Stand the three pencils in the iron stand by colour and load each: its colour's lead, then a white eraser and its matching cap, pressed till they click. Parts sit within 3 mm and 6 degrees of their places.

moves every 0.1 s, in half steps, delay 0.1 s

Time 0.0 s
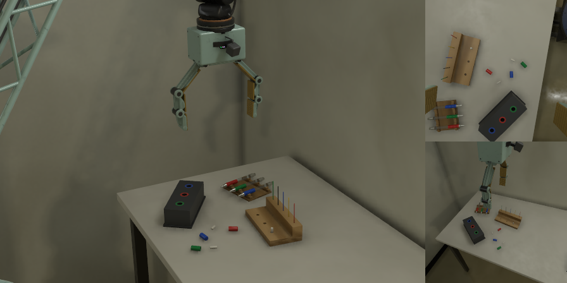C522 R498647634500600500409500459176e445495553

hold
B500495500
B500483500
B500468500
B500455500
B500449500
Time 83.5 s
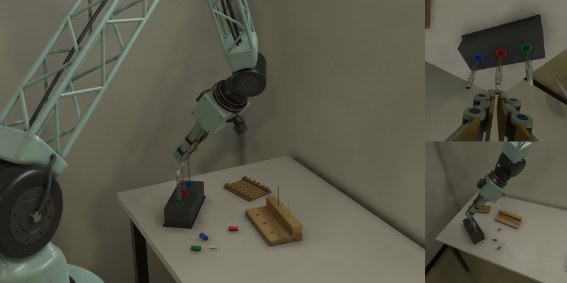C522 R473680662448577538441500419005e483515579

hold
R500500500
hold
hold
hold
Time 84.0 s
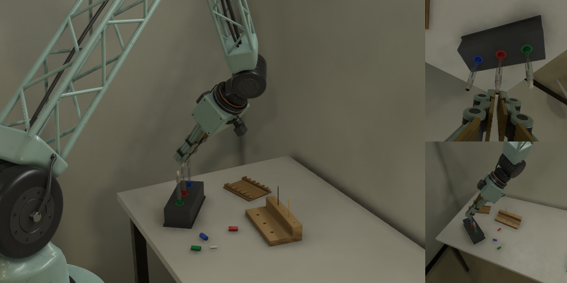C522 R473681662448577538441500419005e483515580

R500506500
R500512500
R501514502
R502514499
hold
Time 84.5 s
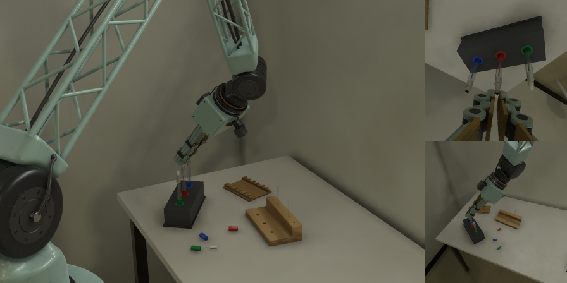C522 R473682663448576538441500419005e484516580

R497510500
R498502501
R498494501
R498492501
hold
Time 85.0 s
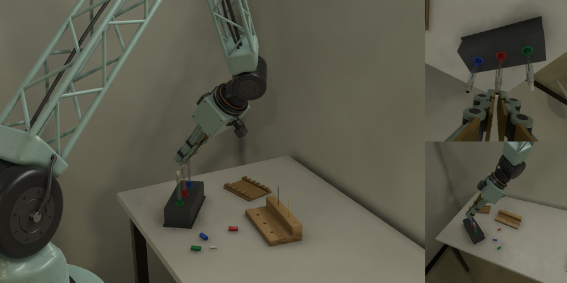C522 R474682663448577538441500419005e483516580

R500498500
hold
hold
hold
hold
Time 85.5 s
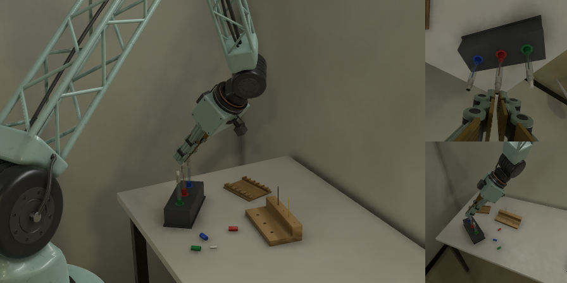C522 R473681663448577538441500419005e483515580

R500504500
R500508500500500500511
R500508500
hold
hold
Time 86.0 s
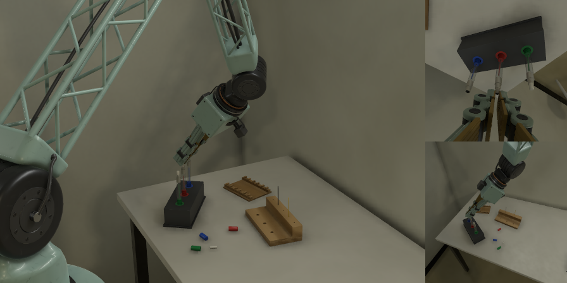C522 R473682663448577538441500419008e483516580

hold
hold
R508482493
R515468487500500497500
R517466480501500486500
R511482477502500475500
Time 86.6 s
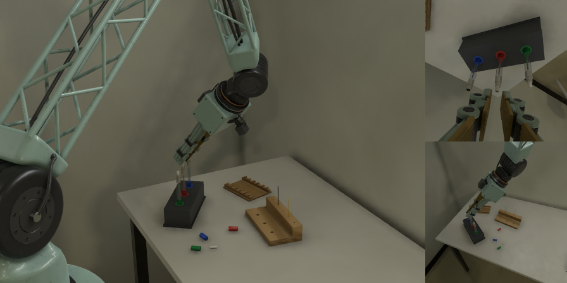C522 R475679661449577538441500419017e483513578

R508494469499500466500
R511502461498500462500
R514508456494498460500
R517514450491496460500
R516518446491496460500
